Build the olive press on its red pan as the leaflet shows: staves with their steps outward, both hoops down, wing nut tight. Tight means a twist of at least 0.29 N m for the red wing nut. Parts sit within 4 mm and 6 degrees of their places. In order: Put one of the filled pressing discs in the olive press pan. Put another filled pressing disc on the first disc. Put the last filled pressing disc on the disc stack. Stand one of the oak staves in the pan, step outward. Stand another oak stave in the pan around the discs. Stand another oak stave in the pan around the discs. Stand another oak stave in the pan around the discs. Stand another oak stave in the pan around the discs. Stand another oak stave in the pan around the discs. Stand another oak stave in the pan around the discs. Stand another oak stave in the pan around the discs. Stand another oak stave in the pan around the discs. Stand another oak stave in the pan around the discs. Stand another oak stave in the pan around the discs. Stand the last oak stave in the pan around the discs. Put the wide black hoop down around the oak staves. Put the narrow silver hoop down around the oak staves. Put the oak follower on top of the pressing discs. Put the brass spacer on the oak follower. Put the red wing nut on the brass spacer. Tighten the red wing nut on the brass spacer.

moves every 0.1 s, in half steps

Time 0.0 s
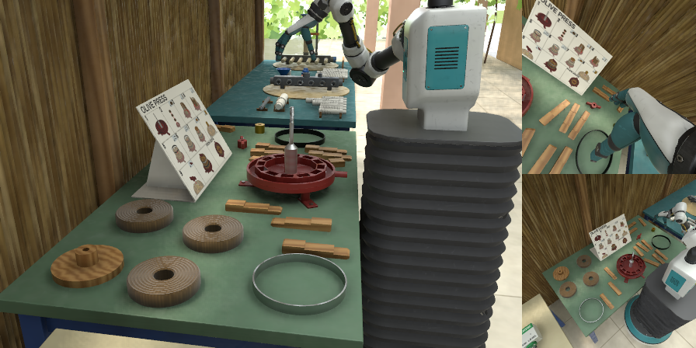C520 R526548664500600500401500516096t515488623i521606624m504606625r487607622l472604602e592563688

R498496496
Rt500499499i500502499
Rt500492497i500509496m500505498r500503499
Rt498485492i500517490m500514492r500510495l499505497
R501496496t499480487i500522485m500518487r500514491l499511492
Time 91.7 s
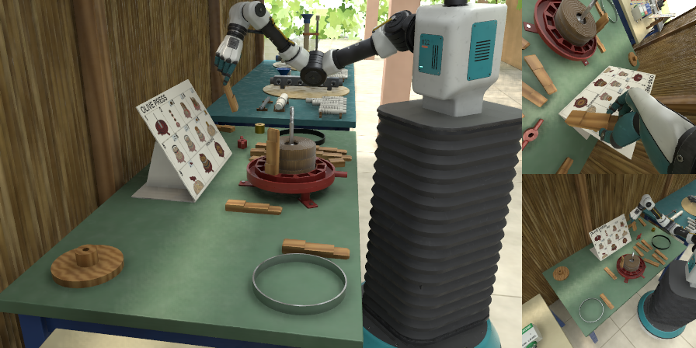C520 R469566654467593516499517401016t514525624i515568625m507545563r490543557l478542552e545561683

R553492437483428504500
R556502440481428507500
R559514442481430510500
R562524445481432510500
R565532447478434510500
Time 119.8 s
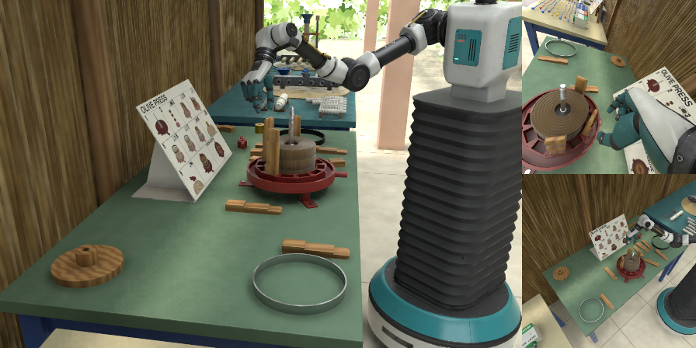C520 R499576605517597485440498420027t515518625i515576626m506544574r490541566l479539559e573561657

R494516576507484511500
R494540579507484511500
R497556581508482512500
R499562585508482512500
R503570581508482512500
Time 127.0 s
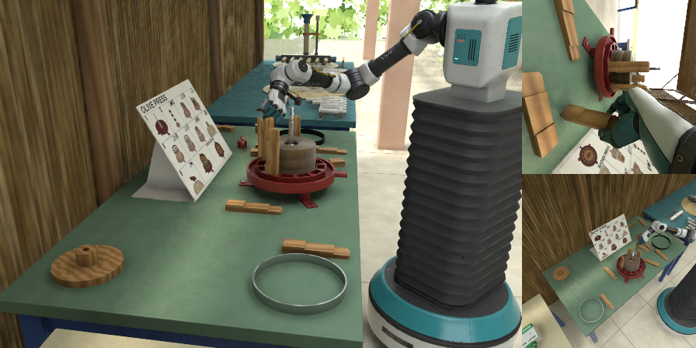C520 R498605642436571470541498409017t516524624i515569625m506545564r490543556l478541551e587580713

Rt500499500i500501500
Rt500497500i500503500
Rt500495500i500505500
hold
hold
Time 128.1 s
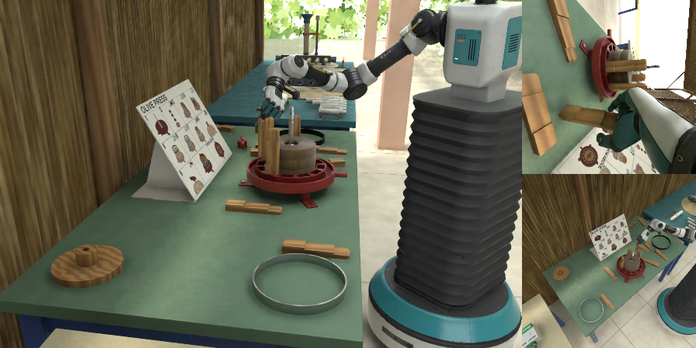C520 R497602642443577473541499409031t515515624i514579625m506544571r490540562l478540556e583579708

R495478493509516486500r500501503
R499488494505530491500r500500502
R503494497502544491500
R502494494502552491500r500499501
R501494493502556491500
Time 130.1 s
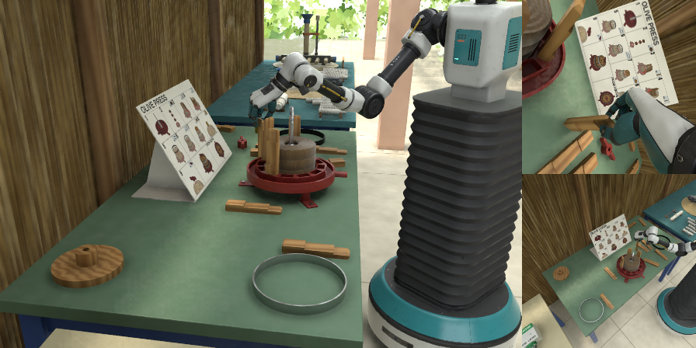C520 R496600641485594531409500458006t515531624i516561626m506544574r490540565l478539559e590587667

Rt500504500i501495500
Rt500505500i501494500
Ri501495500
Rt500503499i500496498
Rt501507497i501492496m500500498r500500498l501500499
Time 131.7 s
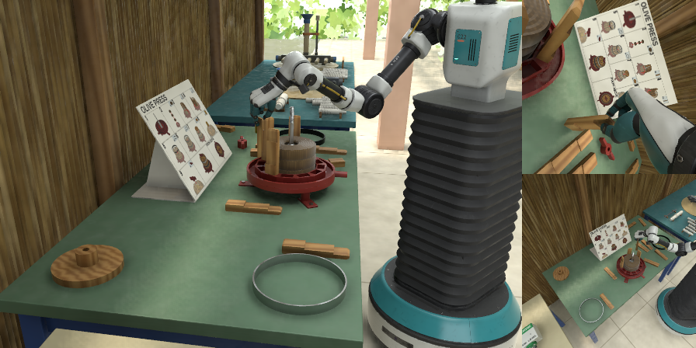C520 R496598640485594531409500458000t515535624i517555625m506544565r490541557l479541552e589587666

R504442498500498500500
R506438492500490500500
R510448485500478500500m500501499r500501499
R515462476500462500500
R520466467500448500500
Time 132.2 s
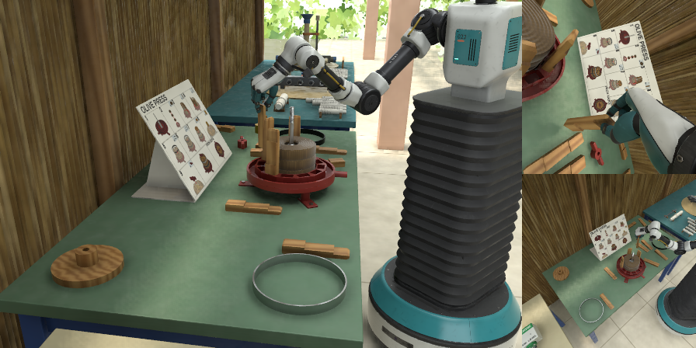C520 R497586638481594529417500445000t515535624i517555625m506545563r490542556l478541551e586583665

R523468460500436500500
R526468454499428502500
R526468454497426500500
R526466454498426499500
R524464455498426499500
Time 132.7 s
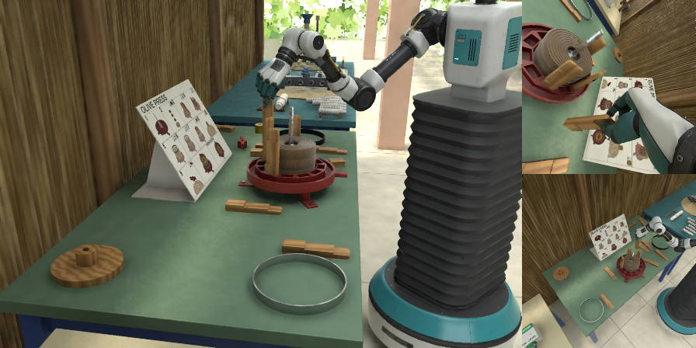C520 R502579626467594513463500407000t515535624i517555625m506546563r490542556l478541551e582580669

R526466454498424499500
R524468455498428499500
R522470458498434499500
R521482460498446499500
R521500460498462499500
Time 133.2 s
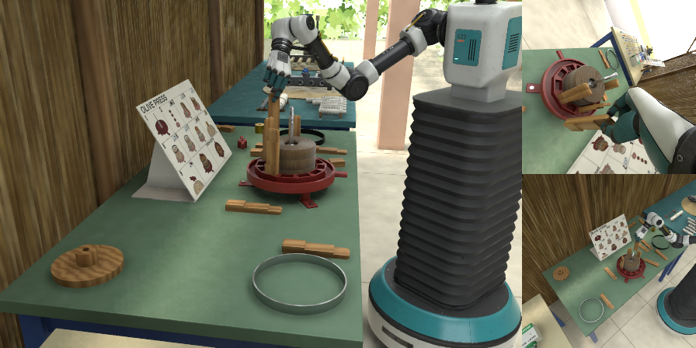C520 R507572614466594492521499402000t515535624i517555625m506546563r490542556l478541551e575571667

R520518457498480499500
R519528459498492499500
R518528463
R514518470
R511508478
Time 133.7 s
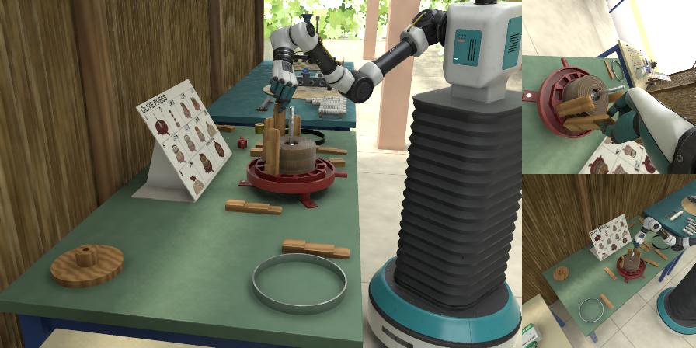C520 R511579604468594488530498405000t515535624i517555625m506546563r490542556l478541551e578572660

R507502488
R505500494
hold
R503496500
hold
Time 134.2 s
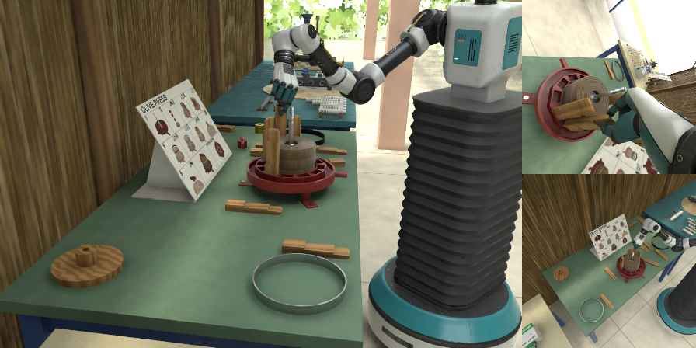C520 R512580603468594488530498405000t515535624i517555625m506546563r490542556l478541551e579573659

hold
hold
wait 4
R503496500499498502500
R503500497497496500500
R503504497497496500500
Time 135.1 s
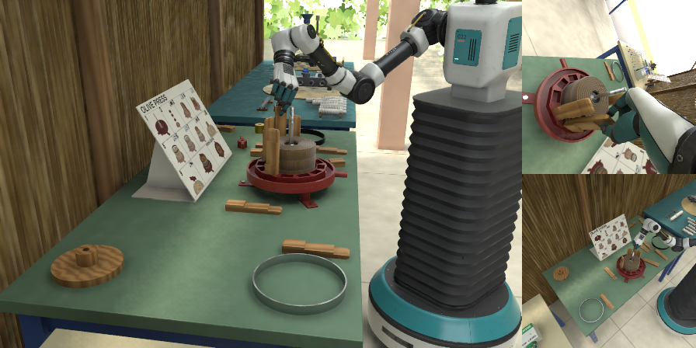C520 R512580602468594487531497405000t515535624i517555625m506546563r490542556l478541551e579573659

R503506497
R504506498500498500500
R504508498
R503508500
R503508500
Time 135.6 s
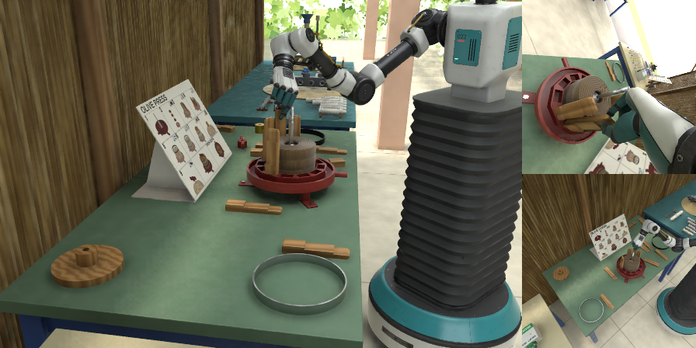C520 R511583602468594486532497405000t515535624i517555625m506546563r490542556l478541551e579574660

R503508500
R503508500
R503508500
R503506500
R503506500
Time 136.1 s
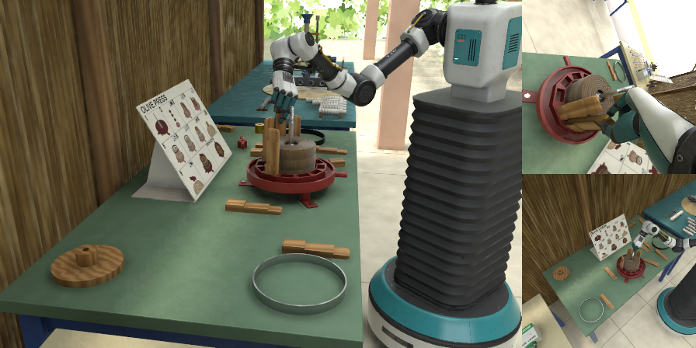C520 R511586602468594486532497405000t515535624i517555625m506546563r490542556l478541551e580575660

R503508500t503511497r500501499
R503506500
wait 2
R504498501t501506498i500494498
Rt500501500i500499500
R503498500t500498500i500502500
Rt500496500i500504500
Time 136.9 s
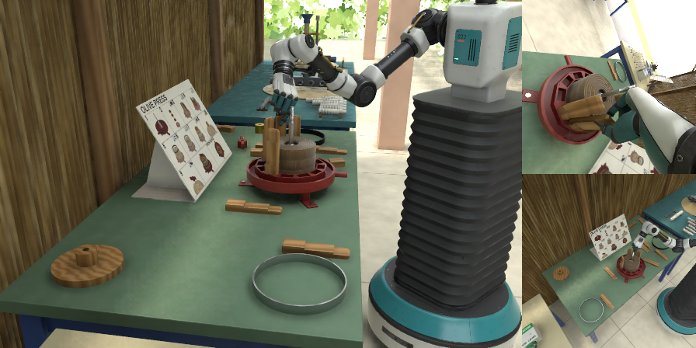C520 R511587602468594486532497405002t515534624i516557626m506546563r490543556l478541551e581576661

Rt500494500i499507500m500500502r500499502l500499502
Ri499507500m500499503r500498504
Rt500498500m500498507r500497505l500498505
Rm500499504r500499506
R503488500m500498505
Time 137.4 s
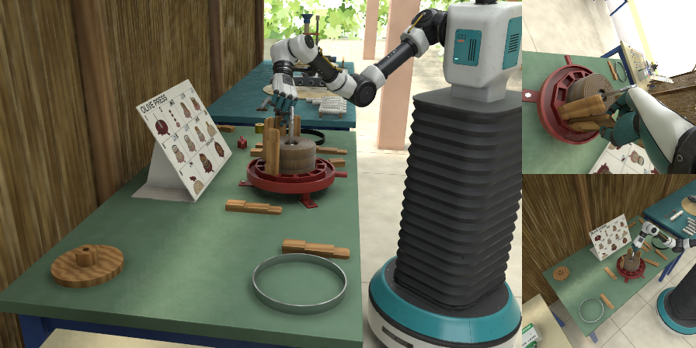C520 R511587602468594486532497405010t515529624i516565625m506544568r490540561l478539556e581576661

R503470500m500499504r500500504l501500502
R505454504500502500500t500489500i500511500
R509446511501504498500m500500502r500500502l501500502
R515448526502508494500m500501502r500500501l500500502
R521456546503516490500
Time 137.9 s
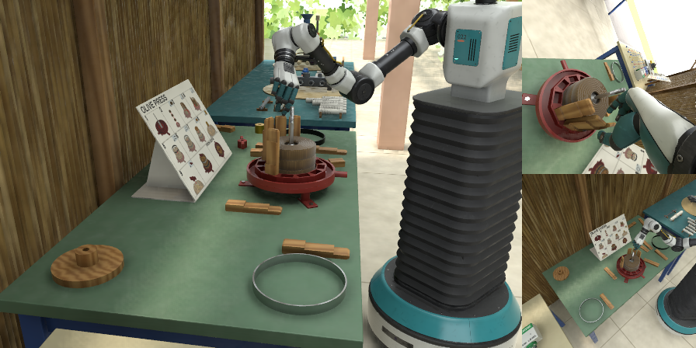C520 R513578604469594488530497405025t515519624i515575625m507543573r490540566l479539559e578573661

R527468567504524485500
R534476584505530481500
R536492588505530478500
R534522584504528480500
R529556574504526483500
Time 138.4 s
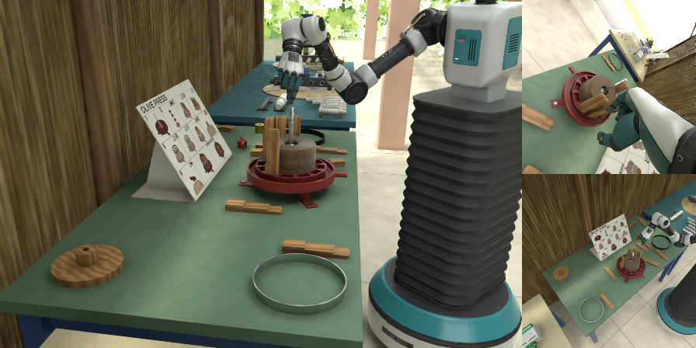C520 R521575625482598497506498400026t515518624i515576625m507544574r490540566l478539559e578578681

R526582566503524484500
R525596557500520484500
R525602557499520486500
R522598555500518487500
R518582547501514490500
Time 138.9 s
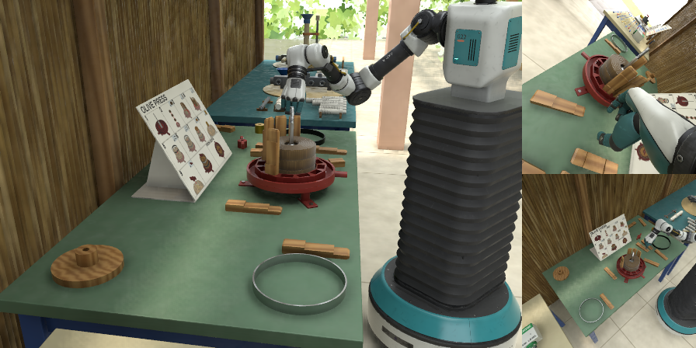C520 R527600640495600500487499401026t515518624i515576625m507544574r490540566l478539559e588584708

R514560533501512493500
R510538522499508494500
R508520512500504497500
hold
R503500500
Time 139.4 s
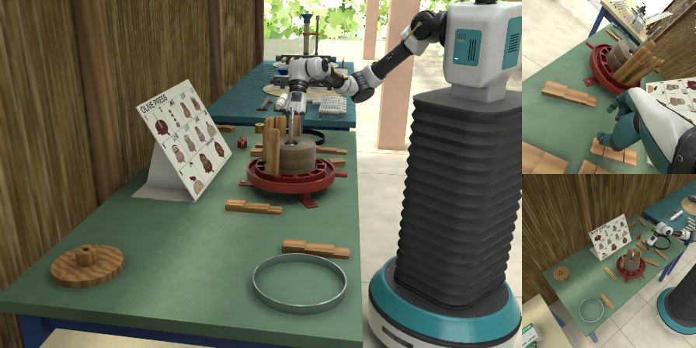C520 R529610646500600500480500402026t515518624i515576625m507544574r490540566l478539559e592584716

hold
hold
hold
R503496500
B497501500
B487502500
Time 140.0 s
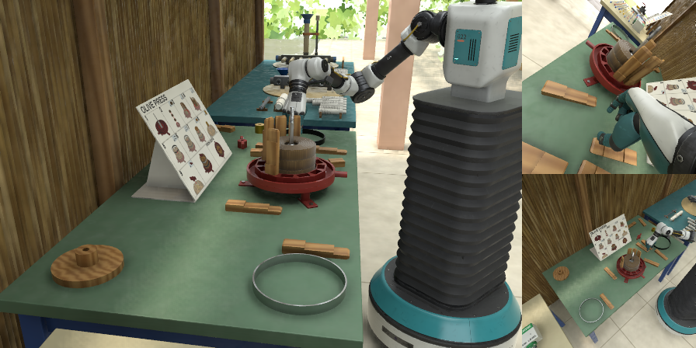C520 R529610646500600500481500402026t515518624i515576625m507544574r490540566l478539559e593584716

B472505500
B458507501
B448509501
B444509500
B446509500
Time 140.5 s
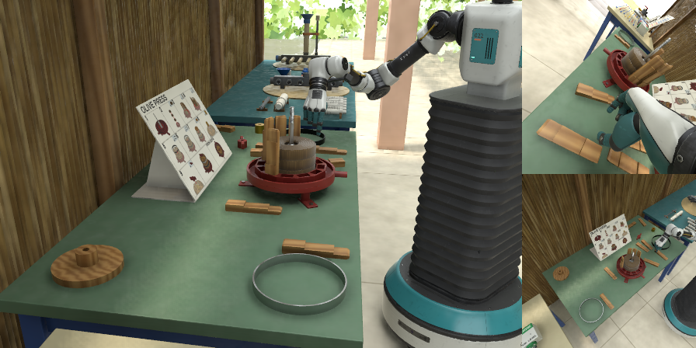C520 R550609657499600500481500402026t515518624i515576625m507544574r490540566l478539559e613583728

B455508500
B467506500
B481503500
hold
hold
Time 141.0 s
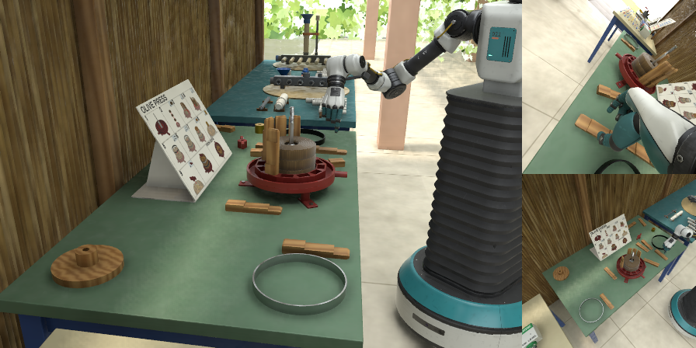C520 R564609665499600500481500402026t515518624i515576625m507544574r490540566l478539559e626584734

hold
hold
hold
hold
hold
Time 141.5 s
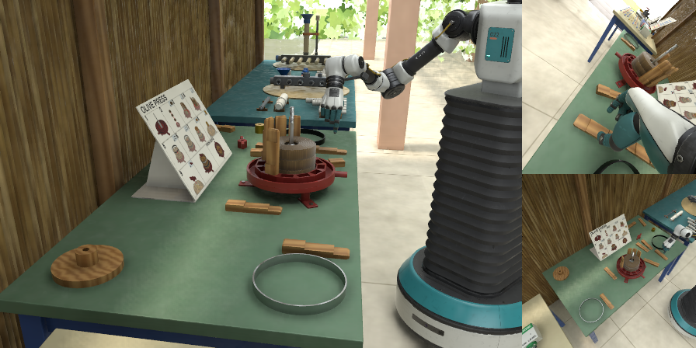C520 R563610664499600500481500402026t515518624i515576625m507544574r490540566l478539559e626584735

hold
hold
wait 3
R503496500
R503498500
R503514500
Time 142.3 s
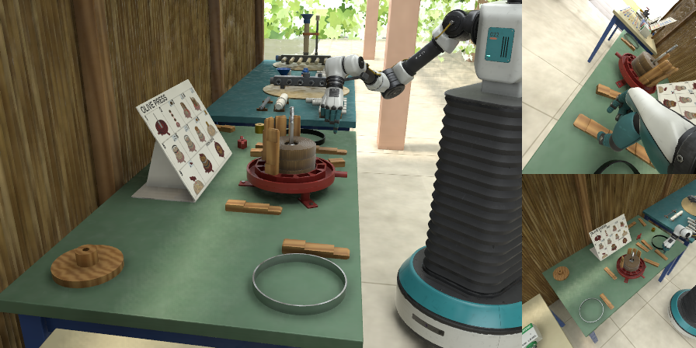C520 R563610664499600500481500402026t515518624i515576625m507544574r490540566l478539559e626584735

R504534498
R507554498
R507564498
R506558499
R504546498
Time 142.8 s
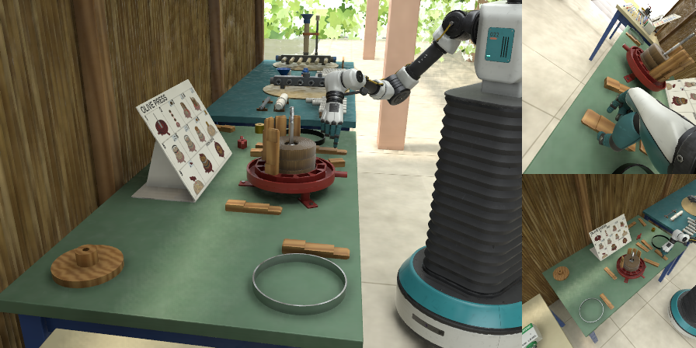C520 R564624664500600500481500402026t515518624i515576625m507544574r490540566l478539559e631589731

R503536500
R503528500
R503516500
hold
hold
Rt500505500i500495500
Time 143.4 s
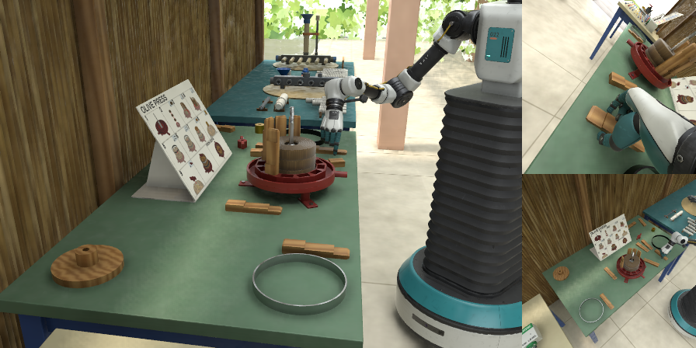C520 R564630664500600500481500402026t515518624i515576625m507544574r490540566l478539559e633592729

hold
Rt500505500i500495500
Rt500504500i500495500
Rt500503500i500495500
Rt499500500i500499500
Rt500504499i500495499m500500499r500500499l500500499
Rm500500497r500500497l501500497
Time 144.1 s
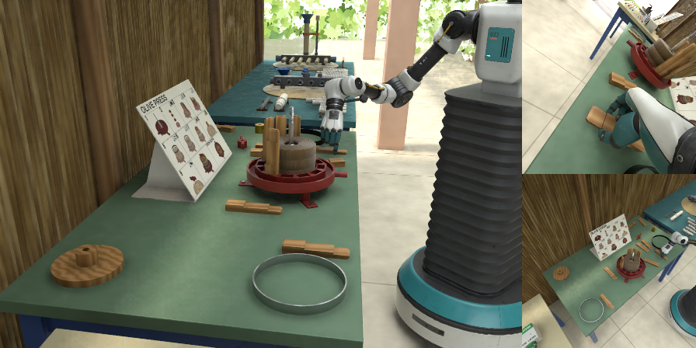C520 R564630664499600500481500402018t515523624i515569626m507544573r490540565l478539559e633592729

Rt500506499i500494499
Rm500500497r500500497l501500497
Rm500500497r500500497l500501498
Rm500500497r500501498
hold
hold
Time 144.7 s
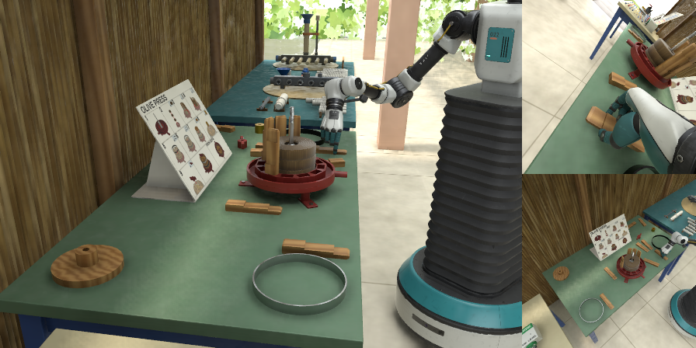C520 R564630664499600500481500402017t515524624i515569626m507544568r490541561l479540555e633592729

hold
hold
hold
R501498498
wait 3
R500478500
R496456502498500499500
